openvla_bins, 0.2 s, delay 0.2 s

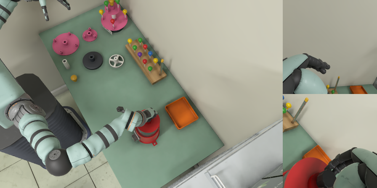R 27 112 1141, 0 40 92, 83 -51 22, 31, tips 12 19 104, 18 62 105, 3 62 105. L -343 -334 1024, 51 83 22, -81 55 -21, 81, tips 13 10 103, 18 -89 104, 3 -89 105. Camera 1335, 0 -39 -92

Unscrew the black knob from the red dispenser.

129 129 128 128 163 208 111 128 127 128 128 127 128 128 128 128 129 128 128 128 128 128 255 128 128 128 128 128 128 128 128 128
